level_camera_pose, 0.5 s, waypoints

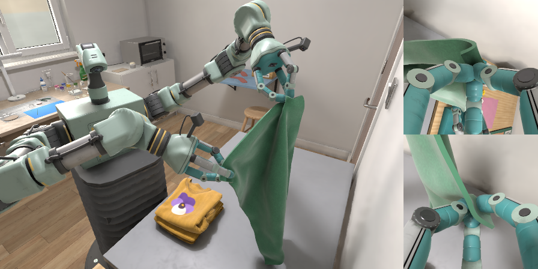R 48 348 431, 89 45 -8, -29 40 -87, 0, tips 0 -4 147, 11 7 146, -4 4 148. L 187 199 509, 24 62 -75, 33 -78 -53, 1, tips 0 9 144, 5 -1 141, -11 -2 143. Base. Camera 1483, -1 50 87, 100 2 0
R512587358589545492471540413000t500500500i500500500m500500500 L547550377524562425533422447001t500500500i500500500m500500500 B500500500

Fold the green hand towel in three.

R506570348587545481467525409036t500526482i469481475m533479469 L546546376527558423558426465013t500482489i480509484m525511483
